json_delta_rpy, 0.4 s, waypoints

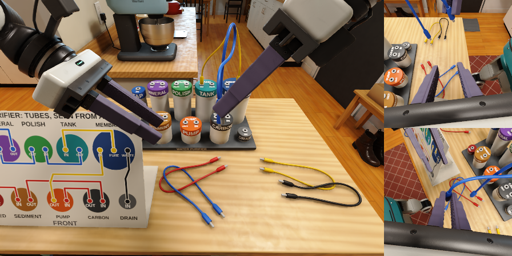R 389 -54 338, 11 51 -85, 82 -53 -21, 12. L 401 71 278, -4 -73 -68, -99 -6 13, 42. Base. Head 0 43. Camera 153 0 508, 73 0 -68, 0 -100 0

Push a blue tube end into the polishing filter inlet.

{"right": {"position": {"x": -0.1, "y": 0.0, "z": 0.2}, "rotation": {"roll": 0.1, "pitch": 0.0, "yaw": 0.0}, "grip": 0.00}, "left": {"position": {"x": 55.6, "y": -94.4, "z": -7.4}, "rotation": {"roll": -0.9, "pitch": 8.3, "yaw": 0.5}}}
